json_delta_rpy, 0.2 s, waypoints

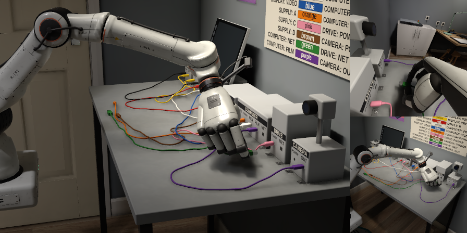R 729 -366 828, 38 -12 -92, -38 -92 -3, 0, tips 25 52 153, 30 81 156, 9 64 89, -14 60 80, -31 59 72. Base. Camera 268 -1483 1327, 23 92 -31, 97 -24 -1

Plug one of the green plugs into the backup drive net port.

{"arm": {"position": {"x": -5.2, "y": 1.8, "z": 8.4}, "rotation": {"roll": 0.7, "pitch": 0.0, "yaw": 8.1}, "thumb": {"thumb_x": 3.5, "thumb_y": 17.6, "thumb_z": -8.5}, "index": {"index_x": -0.4, "index_y": -18.0, "index_z": -10.5}, "middle": {"middle_x": 0.0, "middle_y": 0.4, "middle_z": -1.0}, "ring": {"ring_x": -0.6, "ring_y": 0.9, "ring_z": -0.6}, "little": {"little_x": 0.6, "little_y": -0.1, "little_z": -0.1}}, "base": {"forward": 0.1, "left": 0.0, "turn_left": 0.0}}
